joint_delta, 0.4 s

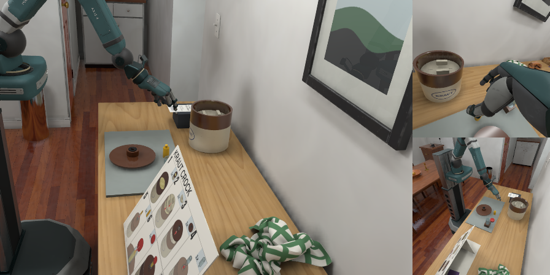R joints 14 30 122 -19 37, 609 -106 209, 33 29 -90, 73 -68 5, 38, tips 15 10 124, 15 84 126, 6 43 74. Torso joints 743. Base. Camera 463 -1438 775, 20 87 -46, 98 -18 8

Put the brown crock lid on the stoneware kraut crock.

R567538657264615501t500500500i500499500m500500500 B500500500
